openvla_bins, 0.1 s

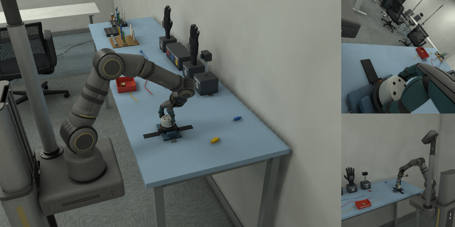R -12 30 1370, 4 85 52, -64 -38 67, 50, tips 12 8 104, 18 71 105, 4 72 105. Base. Camera 795, -4 -85 -52

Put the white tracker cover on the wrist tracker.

128 128 128 130 161 147 112 128 128 128 128 128 128 128 128 128 128 128 128
